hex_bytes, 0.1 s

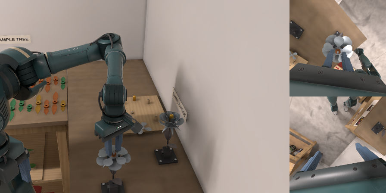R -265 558 432, 0 100 0, 47 0 88, 110. L -56 692 728, 0 100 0, -74 0 -67, 26. Base. Camera 1800, 4 55 83, 100 -6 0

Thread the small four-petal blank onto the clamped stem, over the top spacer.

80080080080080080000078E7C77868007FF81E666800800800
